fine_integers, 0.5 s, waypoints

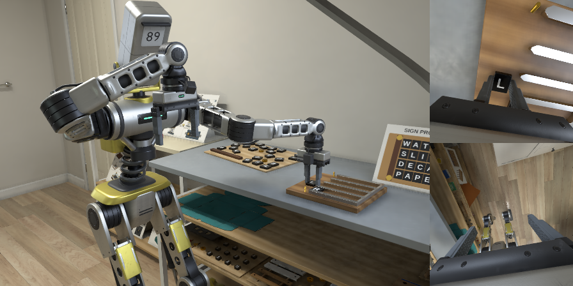R 386 -120 307, 0 0 -100, 0 -100 0, 110. L 458 451 35, 0 0 -100, 100 0 0, 33. Base. Camera 1125 -717 519, -69 68 -24, 71 70 -4
38564,-11972,30685,-31411,18,-1,11000,45753,45144,3550,22207,22174,30,3297,0,0,0

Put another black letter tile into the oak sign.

38550,-12002,30689,-31414,27,-3,11000,48721,45156,3346,22456,21932,60,2490,11,-8,3
